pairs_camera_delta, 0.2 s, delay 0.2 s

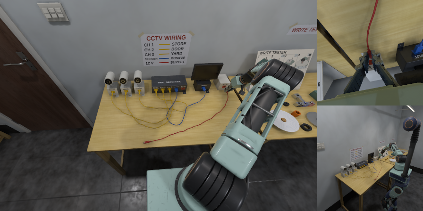R 514 -117 958, -3 22 97, -100 6 -5, 11. Base. Camera 738, 0 -62 -79

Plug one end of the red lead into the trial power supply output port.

position x=+0 y=-8 z=+7 rotation rx=-0.1 ry=+0.0 rz=+0.1 grip=-11 | base forward=+0 left=+0 turn_left=+0.0
